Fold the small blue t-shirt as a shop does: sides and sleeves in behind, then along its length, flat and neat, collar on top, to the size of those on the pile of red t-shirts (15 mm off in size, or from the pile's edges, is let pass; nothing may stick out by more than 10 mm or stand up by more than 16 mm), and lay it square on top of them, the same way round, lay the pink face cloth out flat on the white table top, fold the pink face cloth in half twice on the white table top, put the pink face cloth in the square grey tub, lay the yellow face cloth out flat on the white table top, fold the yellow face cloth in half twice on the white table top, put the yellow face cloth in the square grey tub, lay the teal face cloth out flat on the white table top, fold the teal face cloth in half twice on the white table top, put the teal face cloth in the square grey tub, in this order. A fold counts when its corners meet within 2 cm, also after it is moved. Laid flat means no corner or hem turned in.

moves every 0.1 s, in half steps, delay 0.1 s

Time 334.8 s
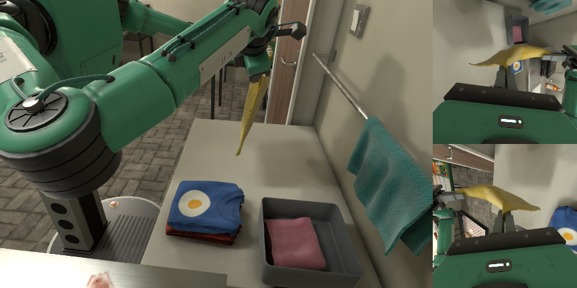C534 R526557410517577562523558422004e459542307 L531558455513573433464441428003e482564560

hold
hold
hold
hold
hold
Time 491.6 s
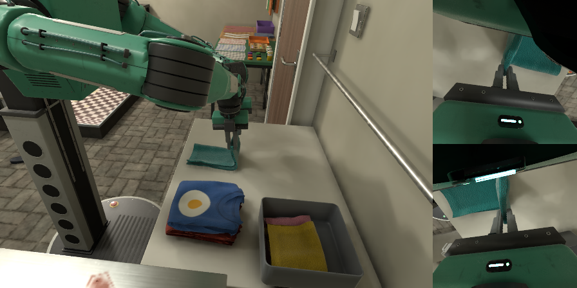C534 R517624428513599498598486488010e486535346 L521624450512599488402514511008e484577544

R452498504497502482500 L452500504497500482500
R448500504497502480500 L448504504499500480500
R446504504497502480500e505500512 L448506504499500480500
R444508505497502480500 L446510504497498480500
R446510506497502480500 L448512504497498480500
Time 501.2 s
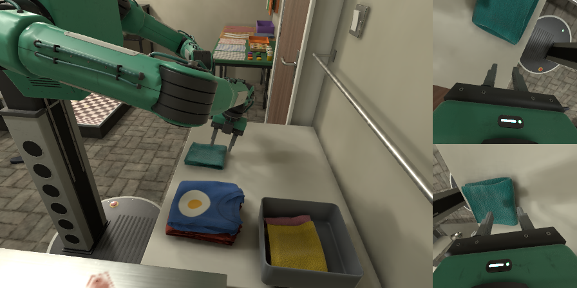C534 R508631438477597504596524485054e487547355 L487622474498598481400497492035e463575573

R500538500500500500500 L507492516498492502505
R498536500 L507492512498494502500
R498530498500500500500 L504494510498496502500
R498518498 L502496504
R498504498
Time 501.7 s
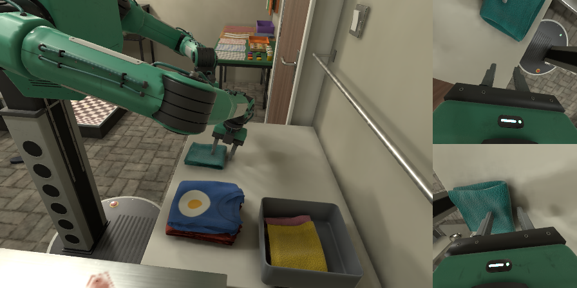C534 R509641438476597503596524485054e487553358 L489620478497598479401494485040e460573577

hold
hold
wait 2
R494500498500500504493
R490500498502500508486
R490500500502500510500
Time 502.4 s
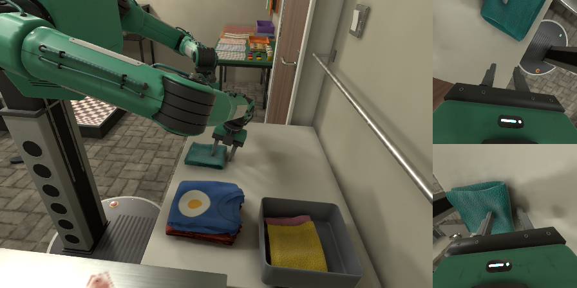C534 R509642438475597503596525485047e486553358 L490620478497598479401494485040e460573577

R490500500502500510493
R488500501502500510500
R490498498502500510495
R490500498501500512500
R492500500501500512500
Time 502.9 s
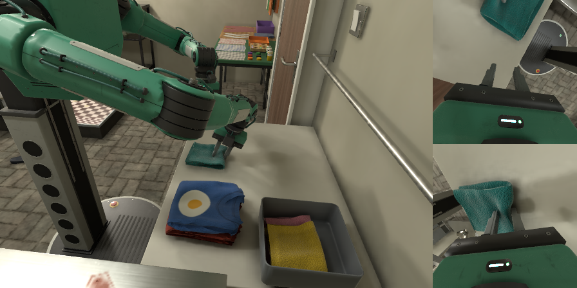C534 R507642439467594505593533486029e486556358 L490620478497598479401494485040e460573577

R492500500
hold
hold
hold
R492502500502500506494
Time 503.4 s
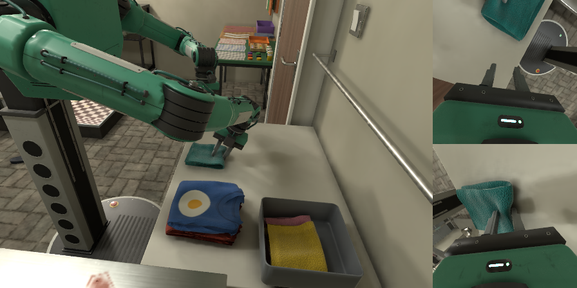C534 R506642439462592506591539486029e486557359 L490620478497598479401494485040e460573577

R490500500503500512490
R488500501503500516500
R492498500503500514494e501508514
R492498498502500510500
R494498498500500506492
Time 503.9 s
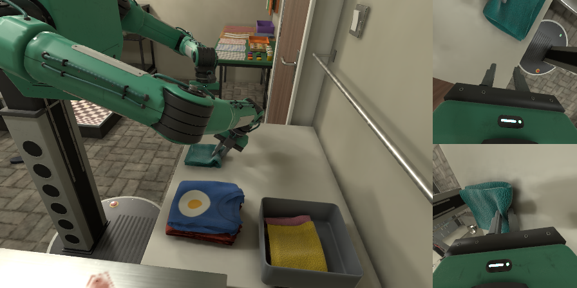C534 R504642439453588507587548486015e485559361 L490620478497598479401494485040e460573577

R494498498500500504492
R494498498500500500495
R496498498500500500495
R496498498500500500495
hold
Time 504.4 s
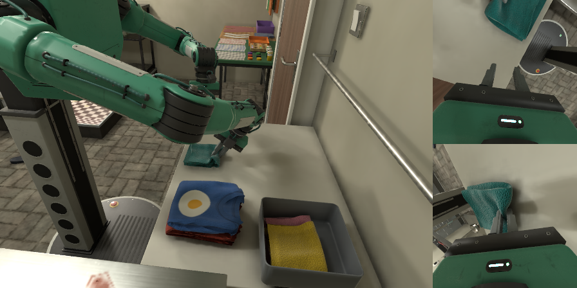C534 R504641439450586508585550486010e485559361 L490620478497598479401494485040e460573577

hold
R496486498
R492474498500500498500
R490464500
R490458500500500498500
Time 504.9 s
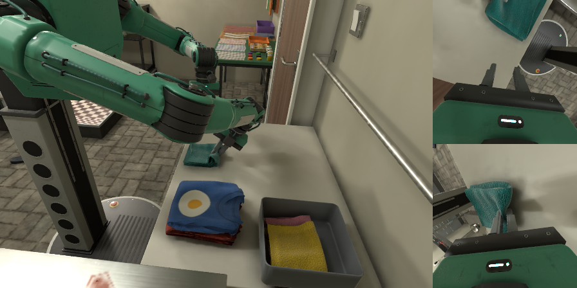C534 R503640439450587508585550486010e485558360 L490620478497598479401494485040e460573577

R494454498
R498452498500502498500e506470490
R500448498500506496500
R502446496500508496500
R504446494500508496500
